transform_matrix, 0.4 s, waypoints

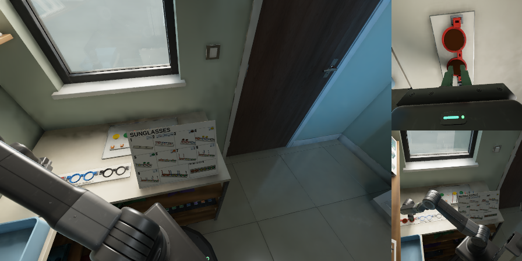R 677 171 35, 0 0 -100, 82 -57 0, 17. Base. Head -46 45. Camera -111 -57 777, 49 -51 -71, -72 -69 0
matrix: 0.567 0.824 -0.001 0.677 0.824 -0.567 -0.001 0.171 -0.001 0.000 -1.000 0.035; gripper: 0.017
base: 0.000 0.000 0.000
head: -0.806 0.789

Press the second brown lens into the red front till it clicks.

matrix: 0.567 0.824 -0.001 0.677 0.824 -0.567 -0.001 0.171 -0.001 0.000 -1.000 0.029
